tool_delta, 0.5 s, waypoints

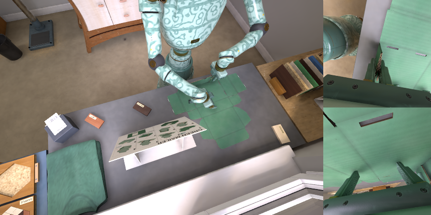R 325 853 393, 61 76 22, -34 0 94, 96. L 353 837 546, -1 100 1, 36 1 -93, 10. Base. Camera 872, 0 93 37, 100 0 0

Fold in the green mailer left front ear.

R505501506500501499500 L499502499498500501512 B500500500
